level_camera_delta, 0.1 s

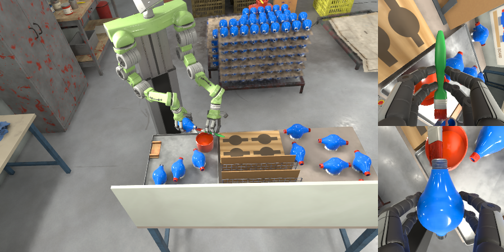R -173 1237 1172, 21 97 7, -51 18 -84, 69, tips 19 -43 146, 18 42 146, -18 42 146, -18 -43 146. L -4 1232 1079, -19 81 -55, -54 -56 -63, 12, tips 18 12 146, 18 -16 146, -18 -11 146, -18 10 145. Base. Camera 1396, -9 73 68, 99 12 0

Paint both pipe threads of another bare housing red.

R500498501500500500485t499534491i502446479m502447479r502554480 L499499493500500500488t500468480i499546468m500544466r499458469 B500500500
